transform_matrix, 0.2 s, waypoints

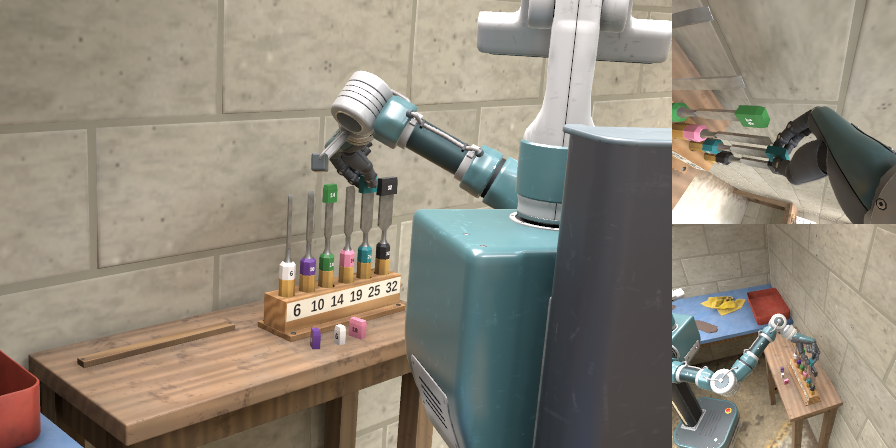R 717 0 232, 37 -59 -72, 88 47 6, 7, tips 15 34 124, 24 56 126, 6 58 125, -10 43 56, -22 42 51. Base. Camera -673 382 502, 94 -23 -24, -22 -97 5
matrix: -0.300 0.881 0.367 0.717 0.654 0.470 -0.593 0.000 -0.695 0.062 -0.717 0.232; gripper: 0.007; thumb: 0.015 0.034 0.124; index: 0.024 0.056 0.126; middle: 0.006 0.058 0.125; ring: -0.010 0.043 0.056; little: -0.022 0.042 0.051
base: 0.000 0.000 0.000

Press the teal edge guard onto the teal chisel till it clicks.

matrix: -0.299 0.880 0.368 0.717 0.654 0.470 -0.593 0.000 -0.695 0.063 -0.716 0.220; gripper: 0.000; thumb: 0.016 0.047 0.121; index: 0.022 0.049 0.124; middle: 0.006 0.052 0.123
